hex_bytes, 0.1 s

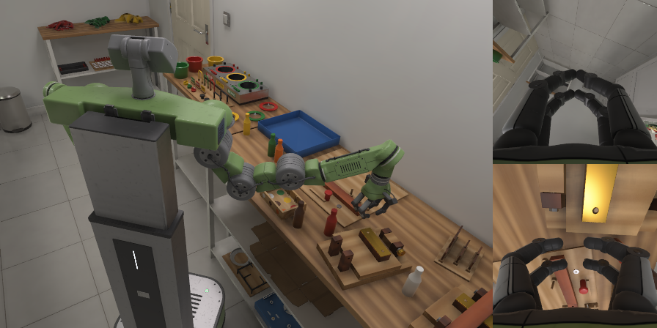R 464 852 887, 1 100 0, -93 1 -37, 27, tips 18 -23 130, 18 20 130, -18 20 130, -18 -20 131. L -745 774 1394, -20 71 68, -73 35 -59, 0, tips 18 8 146, 18 -5 146, -18 -7 146, -18 6 146. Base. Camera 961, 2 59 80, 100 -4 0

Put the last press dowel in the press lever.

6C777580A8018087B7CE180080080080080080080080D80C800800800800800800800800800FFF800800800800800800800800800800800800800800800
